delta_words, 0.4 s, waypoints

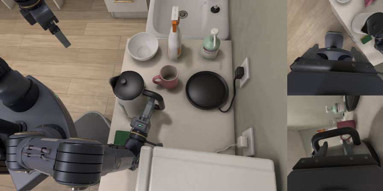R -68 729 258, 38 0 93, -6 100 3, 50. L -345 472 426, 0 100 0, 61 0 -79, 110. Camera 840, -13 92 37, 99 14 0

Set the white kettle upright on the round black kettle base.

R right 7 away 16 cw 1 open 54 L right 0 tipaway 0
